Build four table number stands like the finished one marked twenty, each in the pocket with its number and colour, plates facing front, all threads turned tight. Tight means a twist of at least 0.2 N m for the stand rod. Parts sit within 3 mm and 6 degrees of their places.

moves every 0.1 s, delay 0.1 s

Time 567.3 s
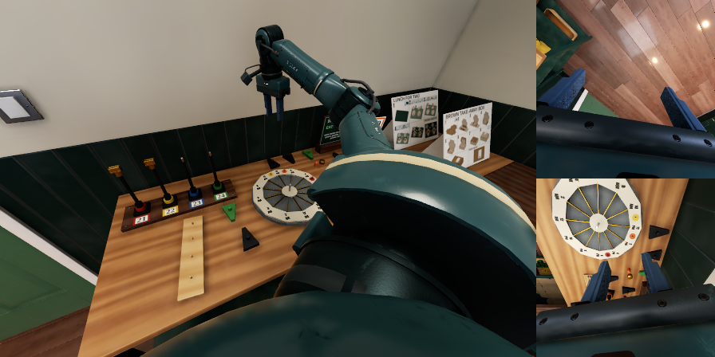C541 R505566407510599509436500577045e547540352 L378577181500600500449500414110e414555123 E447540

B484469492
B482467491
B481465491
B482465491
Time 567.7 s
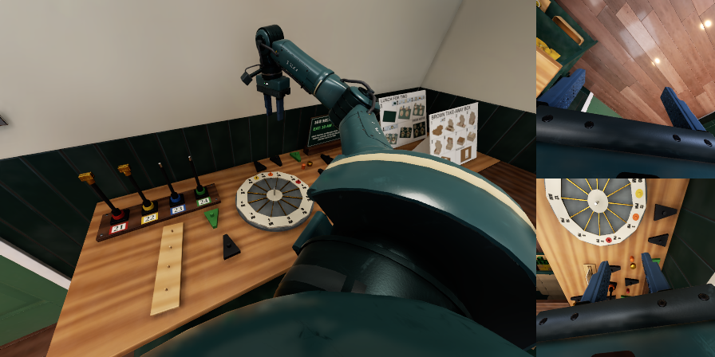C541 R505566407510599508436500577045e547540352 L378577181500600500449500414110e414555123 E447540

B482466491
B483468492
B484471493
B486474493
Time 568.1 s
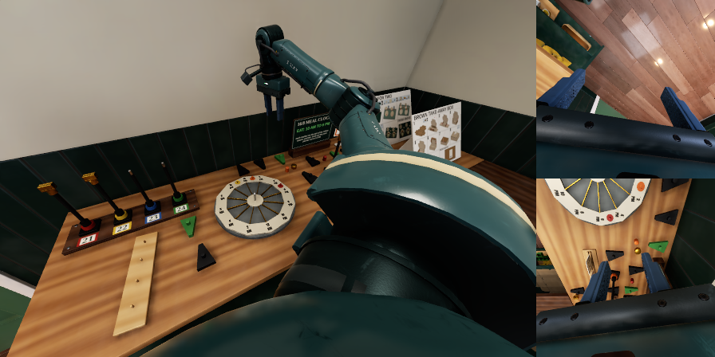C541 R505566407510599508436500577045e547540351 L378577181499600500449500414110e413555123 E447540

B489479494
B492484496
B495489497
B498495499
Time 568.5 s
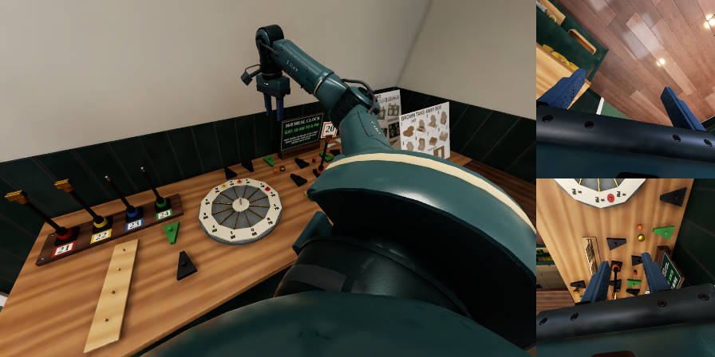C541 R505566407510599508436500577045e547540351 L378577181499600500449500414110e413555123 E447540

B499497499
B497493498
B494487497
B492481496
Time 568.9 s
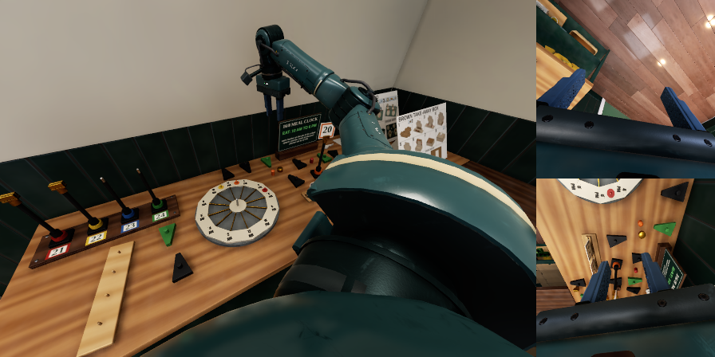C541 R505566407510599509436500577045e548540352 L378577181500600500449500414110e414555123 E447540

B490476494
B489472493
B487469492
B486467492
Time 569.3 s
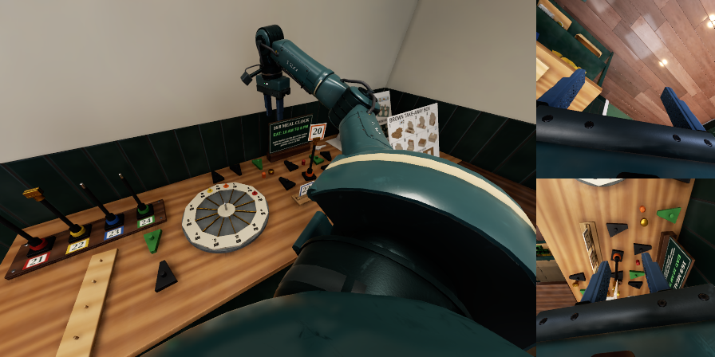C541 R505566407510599509436500577045e547540352 L378577181500600500449500414110e414555123 E447540

B485466491
B485465491
B486465491
B487467492
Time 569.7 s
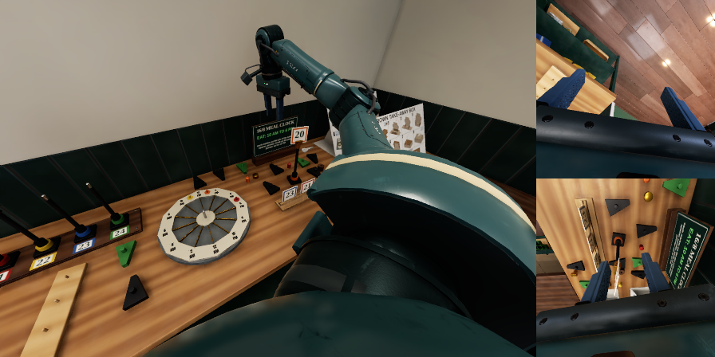C541 R505566407510599508436500577045e547540352 L378577181500600500449500414110e413555123 E447540

B487470492
B489474493
B491478494
B493482496
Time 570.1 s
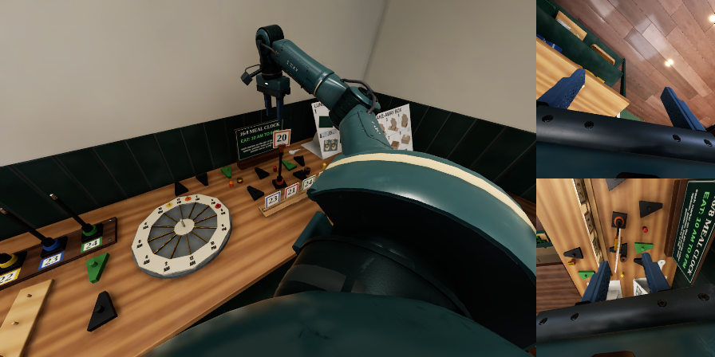C541 R505566407510599508436500577045e546540351 L378577181499600500449500414110e413555123 E447540

B495488497
B497494498
hold
hold
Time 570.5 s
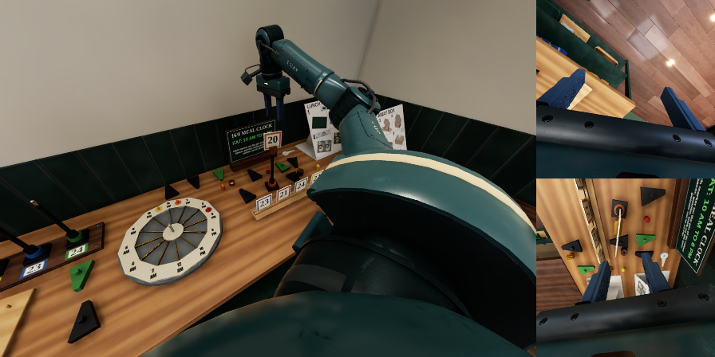C541 R505566407510599508436500577045e546540351 L378577181499600500449500414110e413555123 E447540

hold
hold
hold
R514501503501498499500
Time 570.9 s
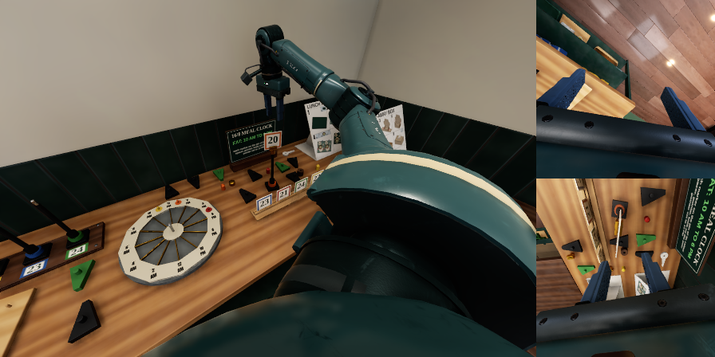C541 R505566407510599508436500577045e547540351 L378577181500600500449500414110e413555123 E447540

R529504506501495499500
R543508509501493499500
R551511510502492498500
R552520510503492498500
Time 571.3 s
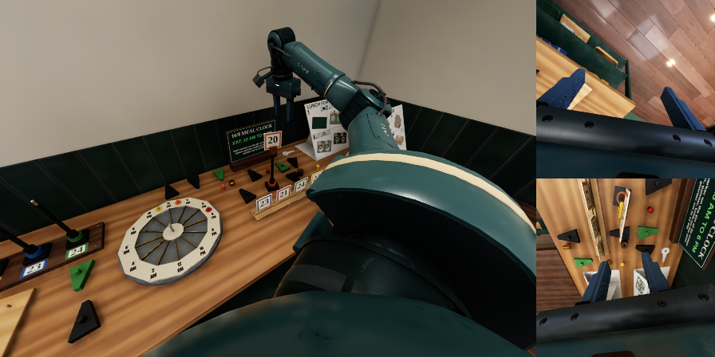C541 R516568409511599510431500573045e554541349 L378577181500600500449500414110e413555123 E447540

R547529510502493498500
R543536509502493498500
R540540509502493499500
R538541508502494499500
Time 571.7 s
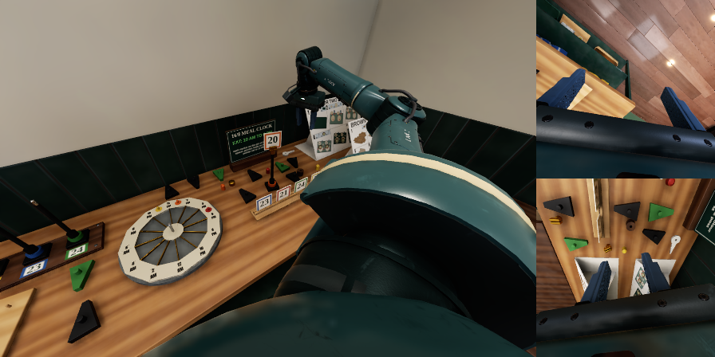C541 R538580413513598515423500564045e568543343 L378577181500600500449500414110e413555123 E447540

R538542508502494499500
R536543508502494499500
R534544508502494499500
R533545508502494499500
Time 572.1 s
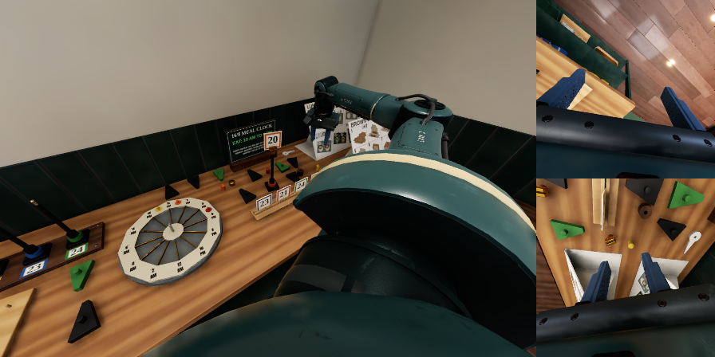C541 R554598417512598518417500556045e576542337 L378577181500600500449500414110e413555123 E447540

R533545507502494499500
R529545506502495499500
R521544505502497499500
R512536503
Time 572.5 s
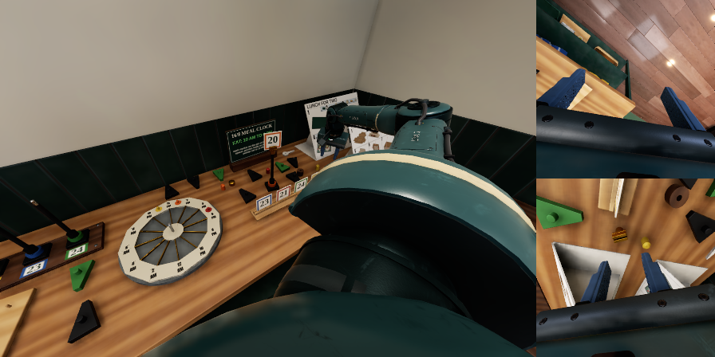C541 R569618419512597522413500549045e576543337 L378577181500600500449500414110e413555123 E447540

R504526501
R500513500
hold
hold
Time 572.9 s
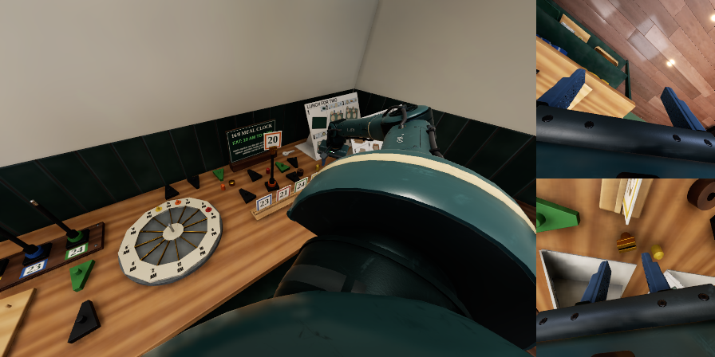C541 R572630420512597523412500548045e573546340 L378577181500600500449500414110e413555123 E447540

hold
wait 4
R498512500500499500500
R496523500
R496527501
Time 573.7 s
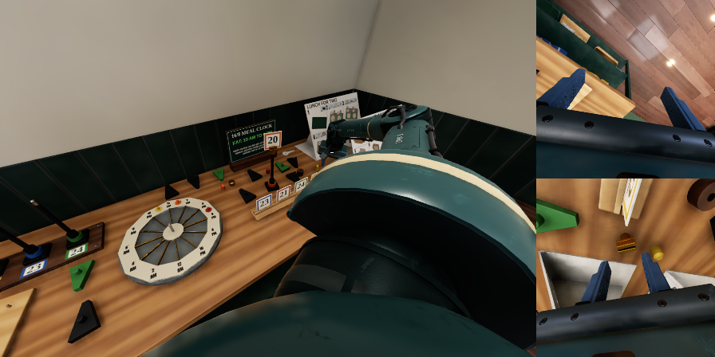C541 R571632420512597523412500547045e572546340 L378577181500600500449500414110e413555123 E447540

R499522501
R500513500
hold
hold
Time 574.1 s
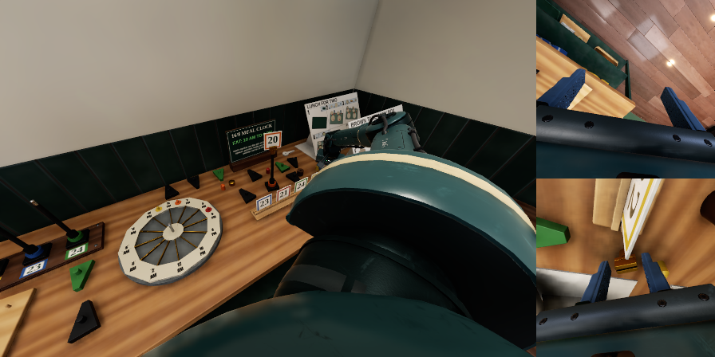C541 R571641420512597523412500547045e568551343 L378577181500600500449500414110e413555123 E447540

hold
R500500500500500500471
hold
hold
hold
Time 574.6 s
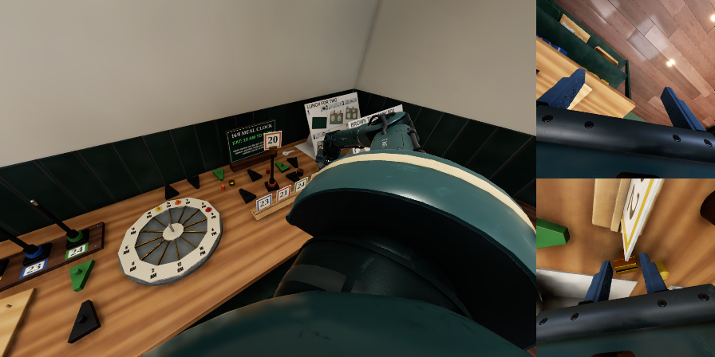C541 R571641420512597523412500547036e568550343 L378577181500600500449500414110e413555123 E447540

hold
hold
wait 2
R500484500
R499467500
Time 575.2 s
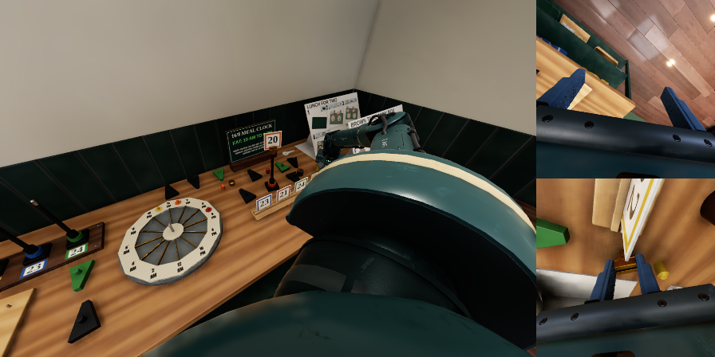C541 R571641420512597523412500547030e568550343 L378577181500600500449500414110e413555123 E447540

R493453501500499500500
R484446503500498500500
R475446506500497500500
R468449507500496500500
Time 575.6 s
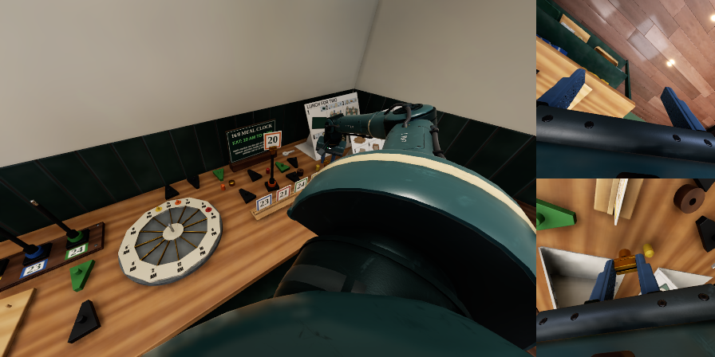C541 R567623421512597523411500546030e574544339 L378577181500600500449500414110e413555123 E447540

R464451507500496500500
R463453507500495500500
R460455506500495500500
R457458506500495500500
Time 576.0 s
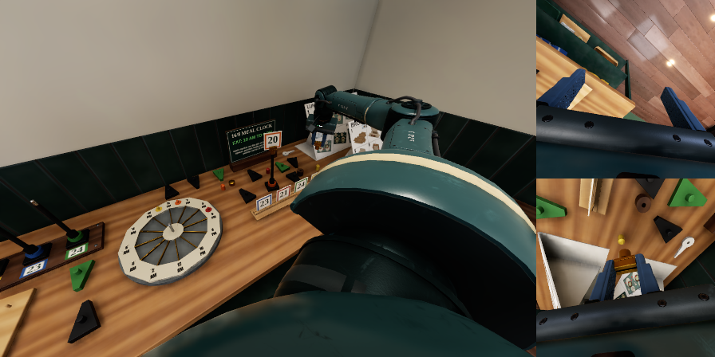C541 R552601424510597524408500540030e572544340 L378577181500600500449500414110e413555123 E447540

R451467505500493500500e472497515 Le500500499
R445477504499492500500
R441481503500492500500
R440486500500492500500
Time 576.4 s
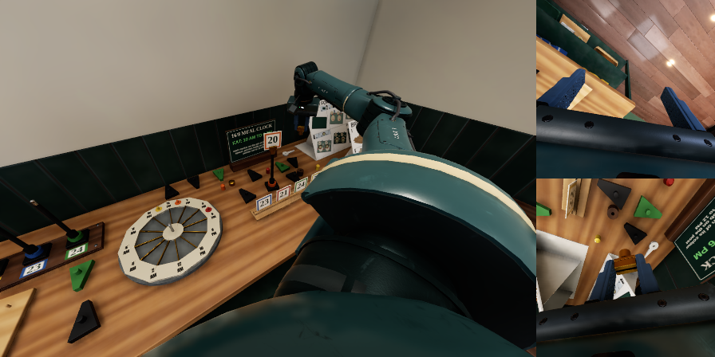C541 R531585427508597524405500531030e560543347 L378577181500600500449500414110e413555123 E447540

R439488498500492501500
R439491495500493501500
R439496493501494500500
R440499491501494500500
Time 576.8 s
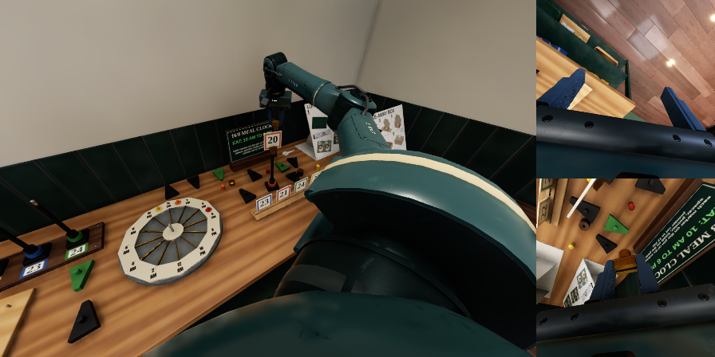C541 R504580426505597525402500520030e544542352 L378577181500600500449500414110e413555123 E447540

R439500487500494500500
R441501485500493500500
R440501482500492500500
R442501480500492500500
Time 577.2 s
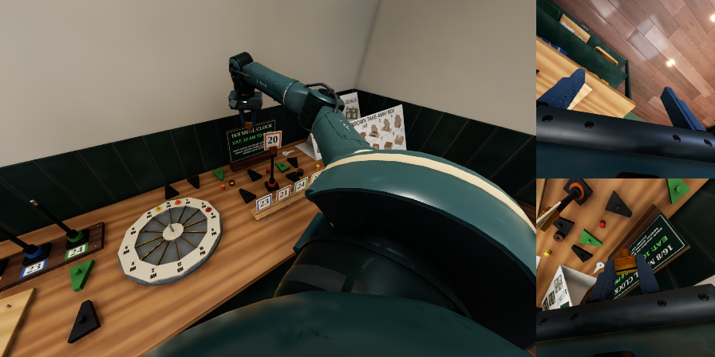C541 R478580421503597526401500510030e527541354 L378577181500600500449500414110e413555123 E447540

R442501478500492501500
R444501477500492501500
R445501474500491500500
R446500471500491500500
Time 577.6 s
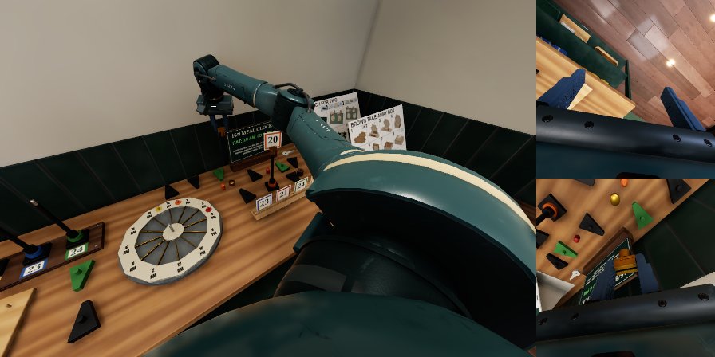C541 R452581412499597525400500498030e510541352 L378577181500600500449500414110e413555123 E447540

R448500470500492500500
R453501471500493500500
R463501476500494500500
R475500483500496500500
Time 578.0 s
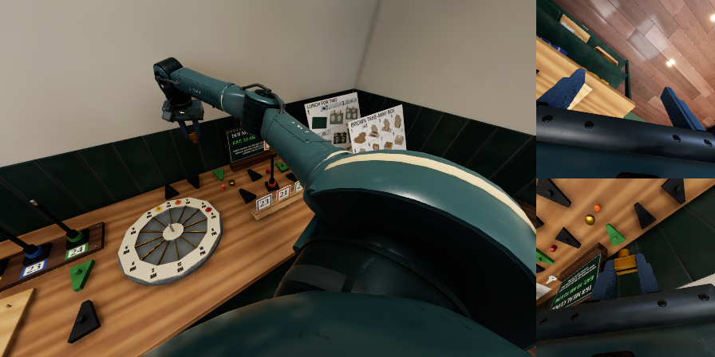C541 R429581400496597525401500485030e494540346 L378577181500600500449500414110e413555123 E447540

R488500492
hold
hold
R500499500
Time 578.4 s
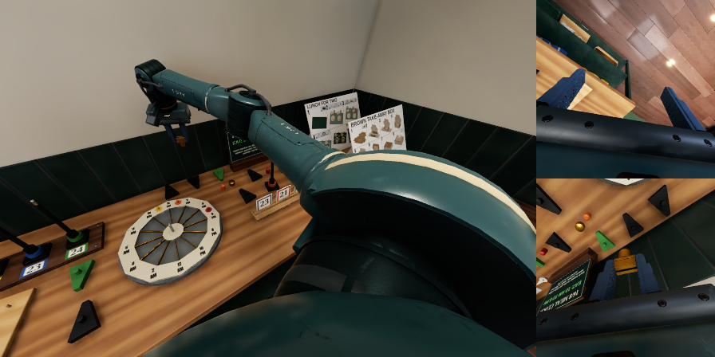C541 R422582395496597525402500482030e488539343 L378577181500600500449500414110e414555123 E447540

hold
B500501501
B502505510
B506513525
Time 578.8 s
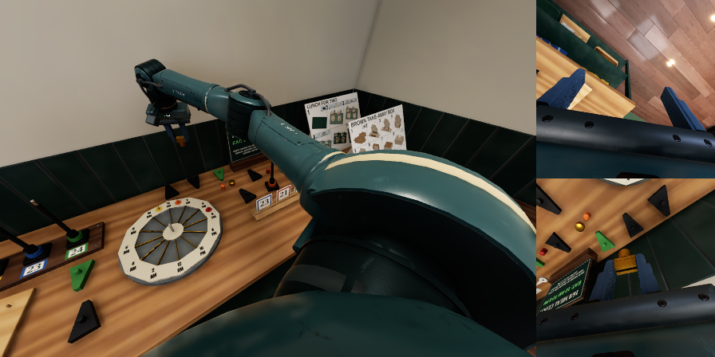C541 R422582395496597525402500482030e488539343 L378577181500600500449500414110e413555123 E447540

B510521539
B511526547
B511527548
B509522540
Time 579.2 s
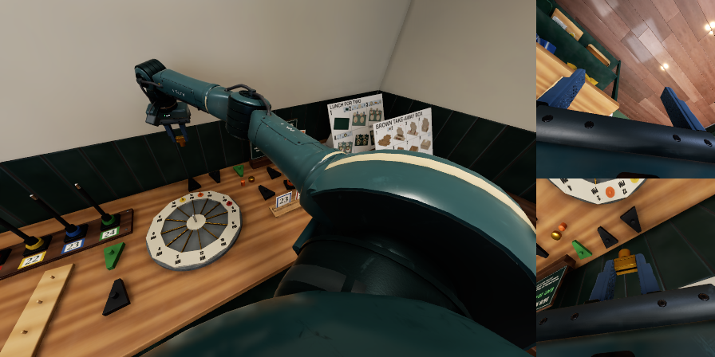C541 R422582395496597525402500482030e488539342 L378577181500600500449500414110e414555123 E447540

B506514526
B503506512
R502500502500500501500 B505506514
B510513530
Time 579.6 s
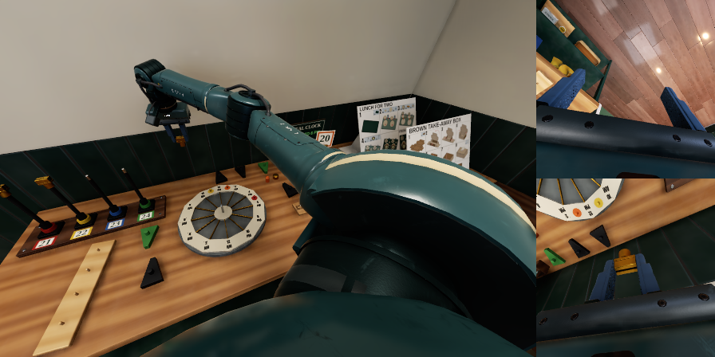C541 R422581395496597525402501482030e488539343 L378577181500600500449500414110e414555123 E447540

B515521547
B517525553
B515523549
B511516536
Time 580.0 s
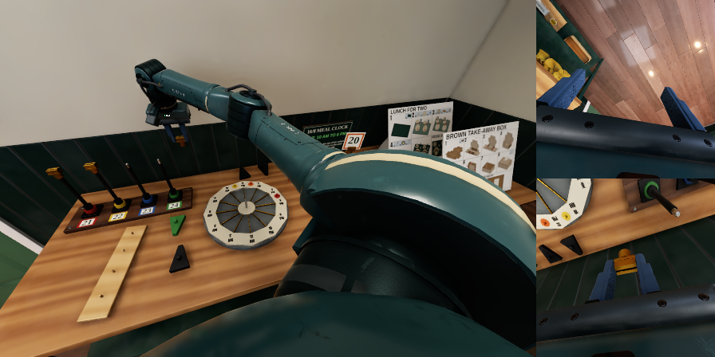C541 R422582395495597525402500482030e489539343 L378577181500600500449500414110e414555123 E447540

B505507517
hold
hold
R501500500
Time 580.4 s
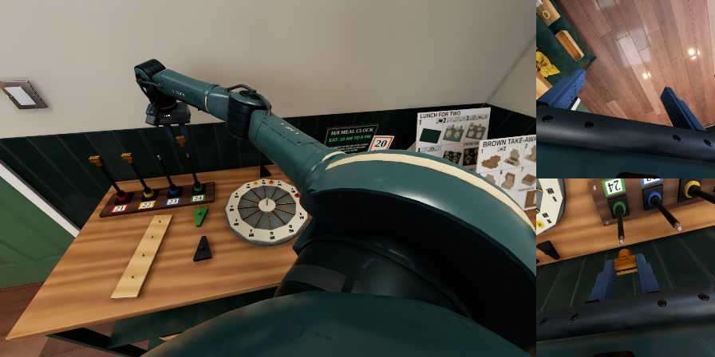C541 R422581395496597525402500482030e488539343 L378577181500600500449500414110e414555123 E447540

hold
hold
hold
hold
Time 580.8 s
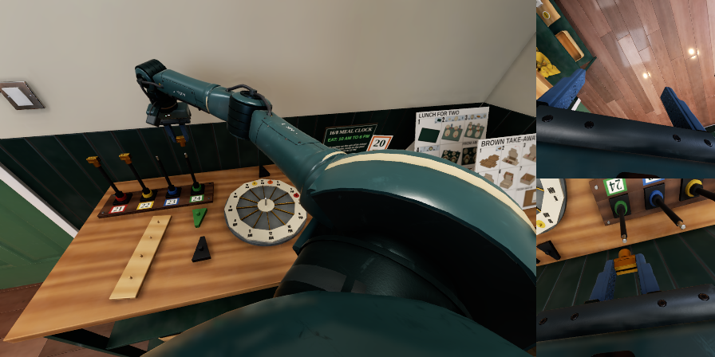C541 R422582395495597525402500482030e489539343 L378577181500600500449500414110e413555123 E447540

hold
R499509499
R498517498
R499517499
R499512500
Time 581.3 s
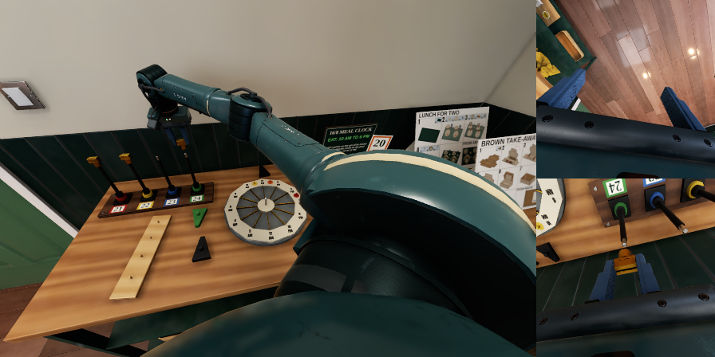C541 R422585395495597525402500482030e489541343 L378577181500600500449500414110e413555123 E447540

R500509500
R500508499
R500505500
hold
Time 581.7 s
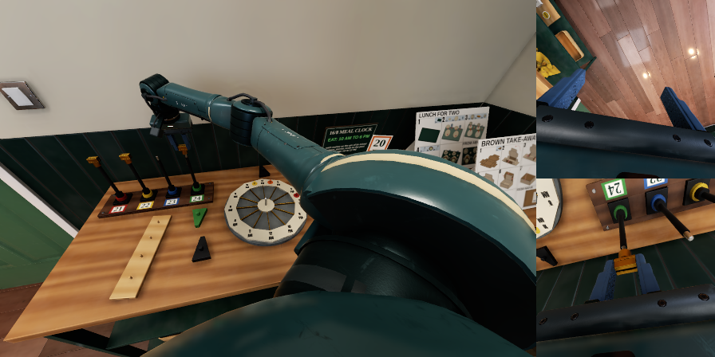C541 R422590395495597525402500482030e489544343 L378577181500600500449500414110e413555123 E447540

hold
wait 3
R501499500
hold
hold
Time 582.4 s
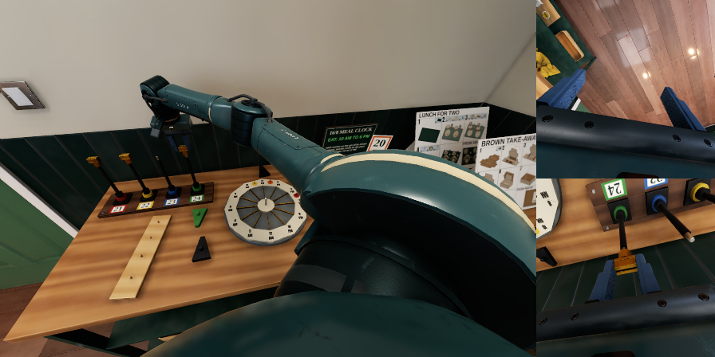C541 R422591395495597525402500482030e489544344 L378577181500600500449500414110e414555123 E447540

hold
R500506500
R500511500
R500508500
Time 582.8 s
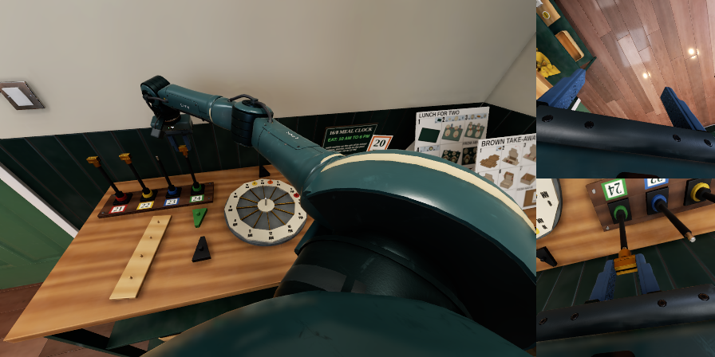C541 R422591395495597525402500482030e490544344 L378577181500600500449500414110e413555123 E447540

hold
hold
R500500500500500500516
hold
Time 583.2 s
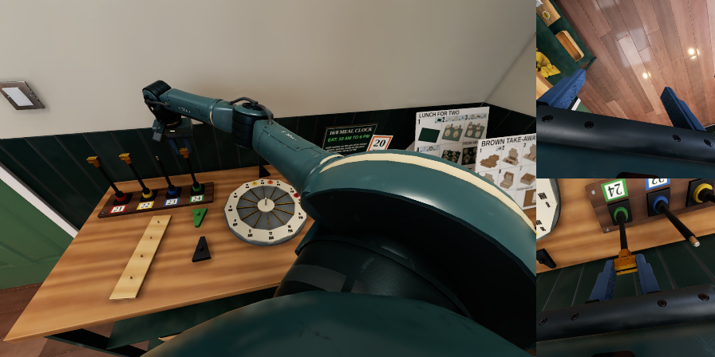C541 R422593395495597525402500482030e490545344 L378577181500600500449500414110e413555123 E447540

hold
hold
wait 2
R501497500
R504484499
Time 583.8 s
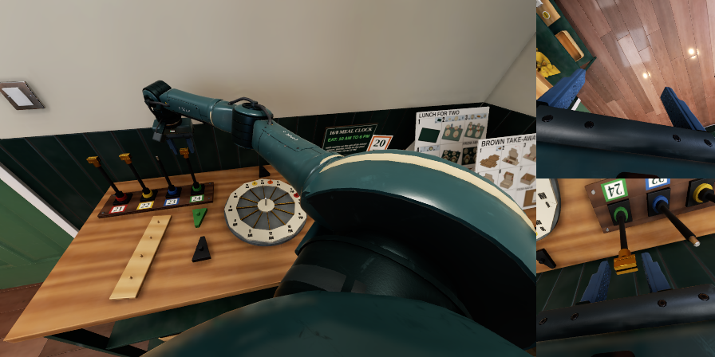C541 R422594395495597525402500482046e490545344 L378577181500600500449500414110e413555123 E447540

R510472498
R527475495499503500500
R546484493499507500500
R558491492498510500500
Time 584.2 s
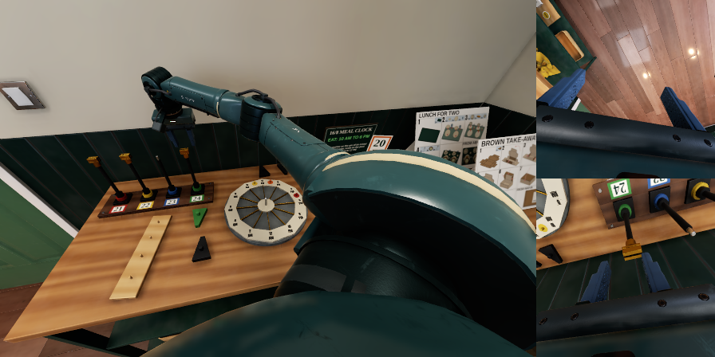C541 R428585394496597525401500484046e497542348 L378577181500600500449500414110e414555123 E447540

R562494491497512499500
R563495492497513499500
R563495493497513500500
R564495494497513500500
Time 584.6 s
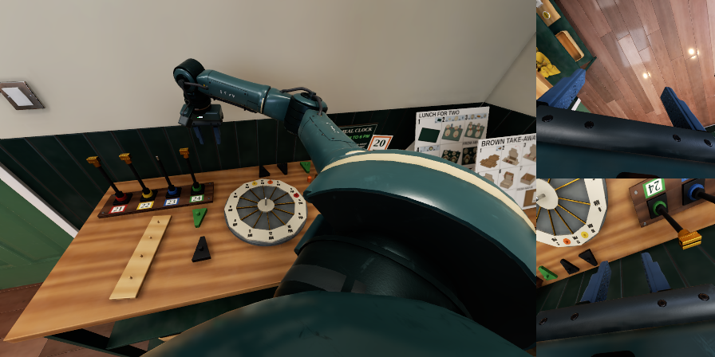C541 R453581390500597523400500500046e523543354 L378577181500600500449500414110e414555123 E447540

R564495495497512500500
R564496496497512499500
R563496496498513499500
R563495496498513500500
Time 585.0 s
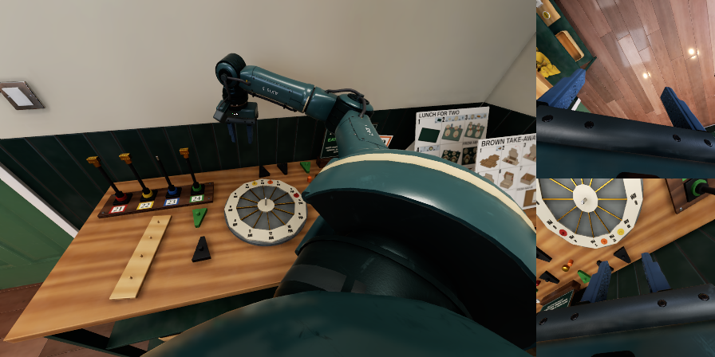C541 R481579387503598519402499519046e548543351 L378577181500600500449500414110e413555123 E447540

R563495497497512501500
R562495497497512500500
R562495497497513500500
R562495496498513501500
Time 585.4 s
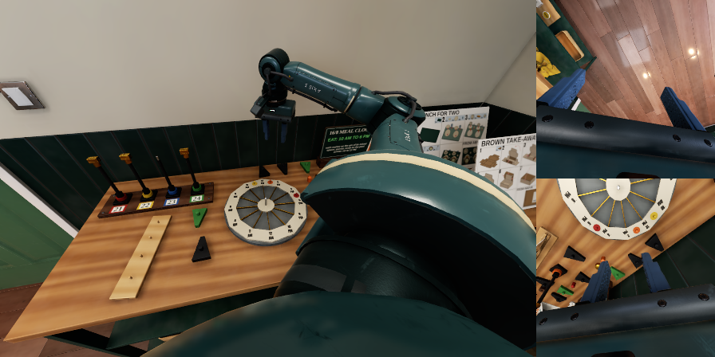C541 R509576385506599516407500537046e569542342 L378577181500600500449500414110e413555123 E447540

R563494496498512501500
R562494495498512500500e532499470
R562495495498513501500
R561496494498512501500e526490467
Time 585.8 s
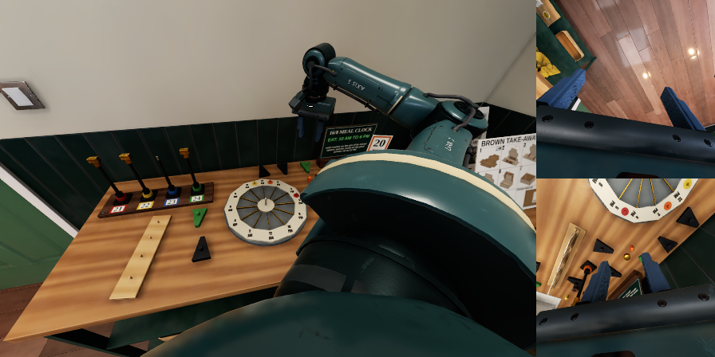C541 R536574383507599511416500554046e585541329 L378577181500600500449500414110e413555123 E447540

R561495493498512501500e524475463
R561494492498512501500e521469460
R560493491499512501500e516478464
R560494490499513501500e513491469
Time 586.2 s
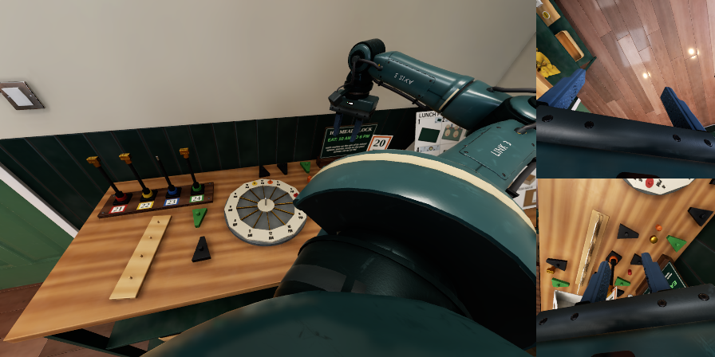C541 R563572380507600507428500569046e596533312 L378577181500600500449500414110e413555123 E447540

R561495488499513501500
R560497486499510501500
R559501485499507501500
R553515485499507501500
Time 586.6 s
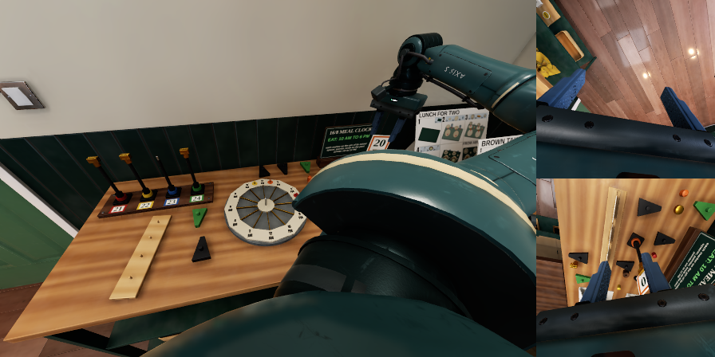C541 R589569374505600505441500581046e601530299 L378577181500600500449500414110e413555123 E447540

R547532485499507500500e507513482
R543542485499507500500e506517483
R541545485499508501500e505518486
R539544484500509501500
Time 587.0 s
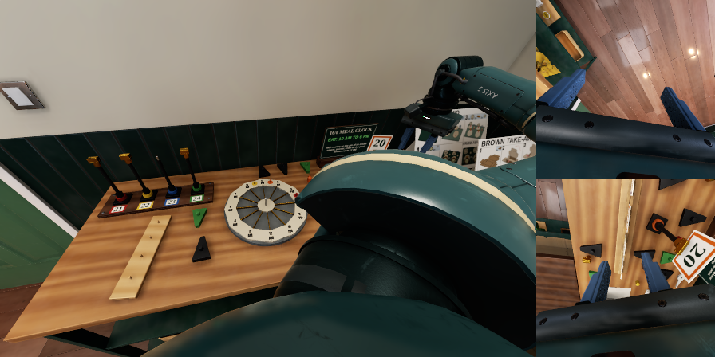C541 R611581367504600503450500586046e604534291 L378577181500600500449500414110e413554123 E447540

R539545482500509501500
R539544481499508501500
R538543480499508501500
R537543479500508501500e500523494
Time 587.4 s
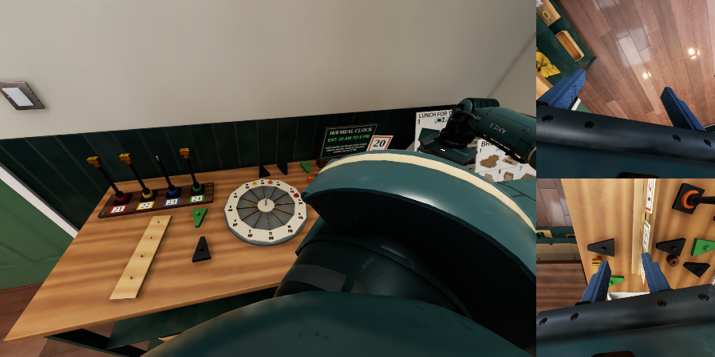C541 R628601359502600501462500592046e605542287 L378577181500600500449500414110e414555123 E447540

R537544477500509500500e500525498
R536543476499509501500e498524503
R534540476499508501500
R527533480500506500500
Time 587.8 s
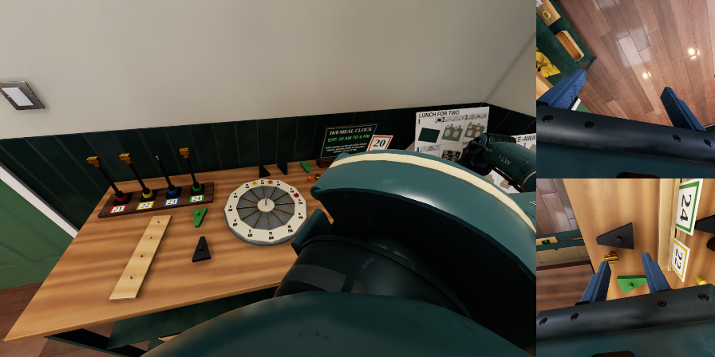C541 R645620349501600500474500597046e605552286 L378577181500600500449500414110e413555123 E447540

R519522486500504500500
R510511493500502500500
R503504498
hold
